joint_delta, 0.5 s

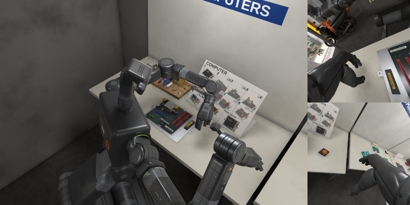R joints 147 86 -83 107 97 -108 22, 341 -445 333, 0 0 -100, 100 0 0, 96, tips 15 -12 123, 21 106 124, 4 106 125, -13 107 122, -28 104 102. L joints 102 13 -89 77 129 -82 -74, 439 -47 106, 0 0 -100, 72 69 0, 34, tips 15 -22 124, 23 -71 126, 6 -72 125, -9 -40 66, -22 -39 60. Torso joints 203. Base. Camera -128 -767 1110, 27 67 -69, 93 -37 1

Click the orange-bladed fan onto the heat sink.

R501499501499500498500500 L505424476434471617642536t500519500i500481500m500482500r500500499l500500499 T499 B500500500
